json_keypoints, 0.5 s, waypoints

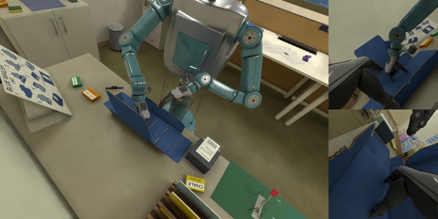R 527 -17 15, 20 -10 -98, 41 91 -1, 57, tips 10 -1 125, 11 96 126, 6 45 63. L 403 60 125, 35 -25 -90, -88 25 -41, 96, tips 15 11 123, 20 -102 125, 4 -104 125. Base. Camera 902 276 728, -58 -27 -77, -56 81 15
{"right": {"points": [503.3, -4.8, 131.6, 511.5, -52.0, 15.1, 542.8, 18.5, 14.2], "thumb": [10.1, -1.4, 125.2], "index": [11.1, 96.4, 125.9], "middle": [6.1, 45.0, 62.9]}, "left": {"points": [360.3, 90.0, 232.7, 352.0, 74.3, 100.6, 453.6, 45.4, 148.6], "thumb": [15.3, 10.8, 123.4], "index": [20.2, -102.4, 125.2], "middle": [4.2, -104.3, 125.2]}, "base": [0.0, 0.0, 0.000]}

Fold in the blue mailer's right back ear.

{"right": {"points": [500.9, -6.3, 127.2, 514.0, -39.1, 10.2, 532.9, 3.4, 9.7], "thumb": [15.2, 17.6, 126.2], "index": [15.4, 77.7, 128.2], "middle": [6.1, 45.1, 63.5]}, "left": {"points": [366.1, 71.4, 227.9, 365.2, 64.5, 100.3, 446.3, 48.3, 131.0], "thumb": [15.3, -8.4, 124.3], "index": [20.9, -89.5, 125.5], "middle": [4.3, -85.8, 125.3]}, "base": [0.1, 0.0, 0.000]}
